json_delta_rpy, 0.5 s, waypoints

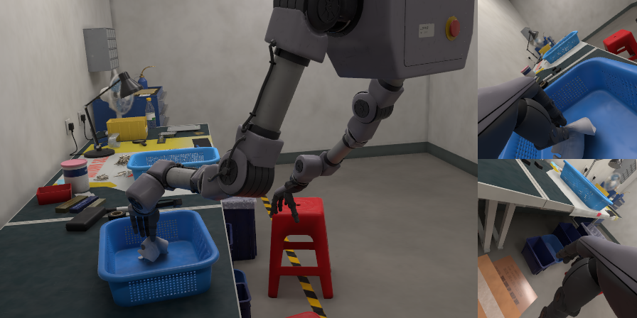R 589 -192 -19, 0 0 -100, 100 0 0, 96, tips 15 -12 123, 26 105 124, 5 106 125, -16 106 122, -40 102 103. L 550 342 87, 23 -9 -97, -89 37 -25, 3, tips 15 -29 125, 20 -46 124, 5 -48 126, -11 -47 122, -28 -48 109. Base. Camera -643 910 611, 78 -58 -24, -61 -79 -6

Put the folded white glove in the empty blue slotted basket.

{"right": {"position": {"x": 0.0, "y": 0.1, "z": 0.0}}, "left": {"position": {"x": -67.5, "y": 28.4, "z": -49.4}, "rotation": {"roll": 0.0, "pitch": 0.0, "yaw": -0.6}, "grip": 0.00, "thumb": {"thumb_x": -0.3, "thumb_y": -4.3, "thumb_z": -1.5}, "index": {"index_x": 0.2, "index_y": -0.2, "index_z": -0.2}, "middle": {"middle_x": 0.0, "middle_y": 0.0, "middle_z": -1.2}, "ring": {"ring_x": -0.3, "ring_y": -0.8, "ring_z": 0.0}, "little": {"little_x": 0.2, "little_y": -0.9, "little_z": 0.0}}, "base": {"forward": 0.3, "left": -0.2, "turn_left": 0.0}}
